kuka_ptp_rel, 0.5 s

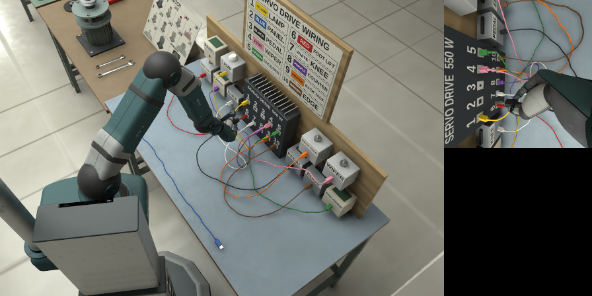R joints 49 45 118 -21 142, 442 -432 973, 85 -41 -34, -45 -23 -86, 3, tips 15 33 124, 16 59 125, 7 45 63. Torso joints 766. Base. Camera -542 -261 2158, 59 -7 -80, -12 -99 0

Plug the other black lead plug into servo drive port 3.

PTP_REL {A1 2.09, A2 5.16, A3 -9.66, A4 6.22, A5 5.29}
GRIP(0.0)
SET_thumb({thumb_x 0.0, thumb_y -1.7, thumb_z 0.2})
SET_index({index_x 0.0, index_y 2.9, index_z 0.9})
